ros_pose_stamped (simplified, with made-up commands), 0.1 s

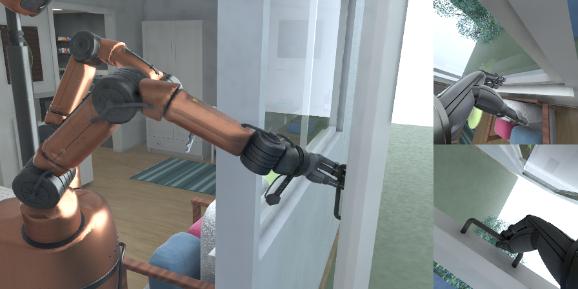R 653 -471 1396, 75 -51 -42, 55 83 -1, 0, tips 12 32 105, 18 44 106, 3 41 105, -11 42 103. L 472 -22 1371, 0 0 -100, -100 0 0, 81, tips 13 10 103, 18 -89 104, 3 -89 105, -11 -90 102. Camera 143 -1086 1691, 32 91 -27, 94 -33 1
right_pose: {position: {x: 0.6535, y: -0.4715, z: 1.3957}, orientation: {x: 0.241, y: 0.806, z: -0.160, w: 0.516}}
right_gripper: {position: 0.0000}
right_thumb: {thumb_x: 0.0118, thumb_y: 0.0317, thumb_z: 0.1052}
right_index: {index_x: 0.0178, index_y: 0.0444, index_z: 0.1061}
right_middle: {middle_x: 0.0034, middle_y: 0.0408, middle_z: 0.1051}
right_ring: {ring_x: -0.0106, ring_y: 0.0417, ring_z: 0.1027}
left_pose: {position: {x: 0.4719, y: -0.0218, z: 1.3710}, orientation: {x: -0.707, y: 0.707, z: 0.001, w: 0.000}}
left_gripper: {position: 0.0806}
left_thumb: {thumb_x: 0.0126, thumb_y: 0.0103, thumb_z: 0.1033}
left_index: {index_x: 0.0178, index_y: -0.0890, index_z: 0.1043}
left_middle: {middle_x: 0.0034, middle_y: -0.0895, middle_z: 0.1053}
left_ring: {ring_x: -0.0106, ring_y: -0.0901, ring_z: 0.1021}

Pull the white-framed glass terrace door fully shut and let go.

right_pose: {position: {x: 0.6423, y: -0.4434, z: 1.3971}, orientation: {x: 0.223, y: 0.812, z: -0.149, w: 0.519}}
right_thumb: {thumb_x: 0.0188, thumb_y: 0.0697, thumb_z: 0.0812}
right_index: {index_x: 0.0148, index_y: 0.0194, index_z: 0.0931}
right_middle: {middle_x: 0.0044, middle_y: 0.0298, middle_z: 0.0991}
right_ring: {ring_x: -0.0105, ring_y: 0.0385, ring_z: 0.1025}
left_pose: {position: {x: 0.4715, y: -0.0207, z: 1.3712}, orientation: {x: -0.707, y: 0.707, z: 0.000, w: 0.000}}
